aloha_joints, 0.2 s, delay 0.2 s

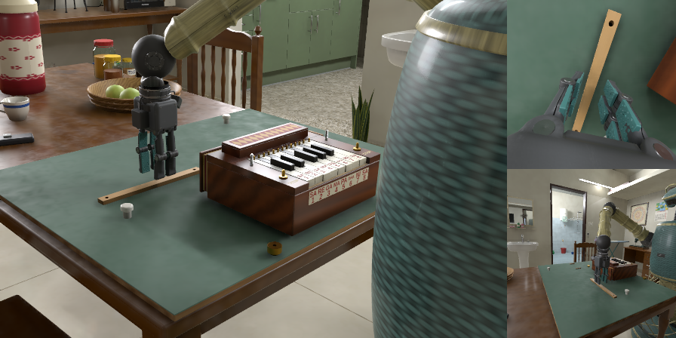R joints 123 14 42 95 126 55 144, 774 -16 57, 0 0 -100, -100 -1 0, 38. Torso joints 507. Base. Camera -169 682 508, 64 -68 -36, -72 -70 3
[2.142, 0.251, 0.732, 1.651, 2.191, 0.956, 2.519, 0.34, 0.507, 0.000, 0.000, 0.000]

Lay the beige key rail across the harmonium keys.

[2.119, 0.241, 0.721, 1.647, 2.179, 0.932, 2.527, 0.34, 0.507, 0.000, 0.000, 0.000]
